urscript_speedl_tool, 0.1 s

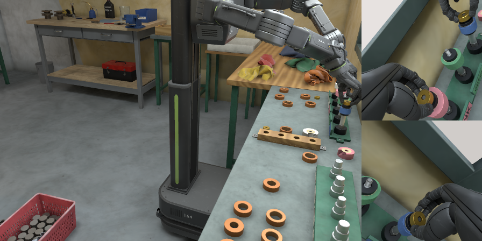R 621 422 1039, -1 100 0, 90 1 -43, 19, tips 12 24 104, 20 55 105, 5 56 105, -8 33 49, -18 33 44. L 696 424 1221, -1 100 2, -62 -2 78, 18, tips 13 -25 104, 20 -56 106, 4 -55 104, -8 -34 49, -18 -34 44. Base. Camera 563, 0 43 90, 100 0 0

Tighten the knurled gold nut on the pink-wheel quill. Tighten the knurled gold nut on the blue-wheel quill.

speedl(in_tool([0.004, -0.008, 0.001, 0.00, -0.01, 1.54]), a=5) # right
rq_move(242) # right
set_thumb([0.000, 0.000, 0.000]) # right
set_index([0.000, 0.000, 0.000]) # right
set_middle([0.000, 0.000, 0.000]) # right
set_ring([0.000, 0.000, 0.000]) # right
set_little([0.000, 0.000, 0.000]) # right
speedl(in_tool([-0.008, 0.005, -0.001, -0.03, -0.01, 1.24]), a=5) # left
rq_move(243) # left
set_thumb([-0.001, 0.038, 0.010]) # left
set_index([0.003, -0.011, 0.000]) # left
set_middle([0.002, -0.016, 0.003]) # left
set_ring([0.000, 0.000, 0.000]) # left
set_little([0.000, 0.000, 0.000]) # left
set_base([0.000, 0.000, 0.00])
